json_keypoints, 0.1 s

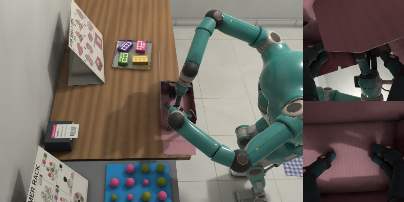R 586 -23 821, 25 -4 -97, -2 -100 3, 67, tips 0 -42 146, 12 42 147, -12 42 146. L 573 68 860, -16 -77 -61, 82 -45 36, 100, tips 0 59 146, 12 -58 147, -12 -57 147. Base. Camera 779 1124 2094, -5 -67 -74, -100 4 3
{"right": {"points": [555.5, -18.6, 937.3, 586.5, 20.5, 819.7, 584.6, -66.8, 822.7], "thumb": [0.0, -42.4, 145.6], "index": [11.5, 42.0, 146.7], "middle": [-11.5, 42.2, 146.2]}, "left": {"points": [592.6, 160.4, 933.7, 621.9, 40.4, 881.6, 524.3, 94.8, 838.9], "thumb": [0.0, 59.3, 145.5], "index": [11.5, -57.8, 146.6], "middle": [-11.5, -56.9, 147.3]}, "base": [0.0, 0.0, 0.000]}

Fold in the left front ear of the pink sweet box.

{"right": {"points": [556.2, -17.5, 925.5, 586.6, 23.9, 807.1, 584.3, -70.8, 811.4], "thumb": [0.0, -48.7, 146.0], "index": [11.5, 42.4, 146.8], "middle": [-11.5, 43.1, 146.8]}, "left": {"points": [608.3, 185.7, 937.8, 640.8, 64.6, 890.0, 547.1, 119.4, 838.5], "thumb": [0.0, 59.5, 145.5], "index": [11.5, -58.1, 146.5], "middle": [-11.5, -58.0, 147.1]}, "base": [0.0, 0.1, 0.000]}
